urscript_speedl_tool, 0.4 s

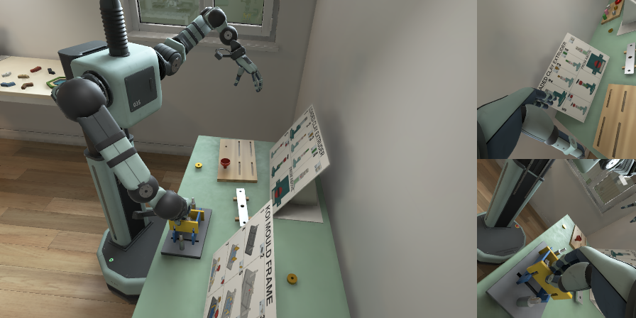R -142 686 586, 1 100 1, 10 -2 99, 2, tips 13 35 104, 18 50 106, 3 50 105, -9 34 56. L 60 462 1104, 0 100 0, -90 0 43, 81, tips 13 10 103, 18 -89 104, 3 -89 105, -11 -90 102. Base. Camera 792, 3 60 80, 100 -6 0

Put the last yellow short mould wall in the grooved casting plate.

speedl(in_tool([0.002, -0.003, 0.040, 0.00, 0.00, 0.00]), a=5) # right
rq_move(255) # right
set_thumb([0.000, 0.000, 0.000]) # right
set_index([0.000, 0.000, 0.000]) # right
set_middle([0.000, 0.000, 0.000]) # right
set_ring([0.000, 0.000, 0.000]) # right
speedl(in_tool([0.000, 0.000, 0.000, 0.00, 0.00, 0.00]), a=5) # left
rq_move(0) # left
set_thumb([0.000, 0.000, 0.000]) # left
set_index([0.000, 0.000, 0.000]) # left
set_middle([0.000, 0.000, 0.000]) # left
set_ring([0.000, 0.000, 0.000]) # left
set_base([0.000, 0.000, 0.000])
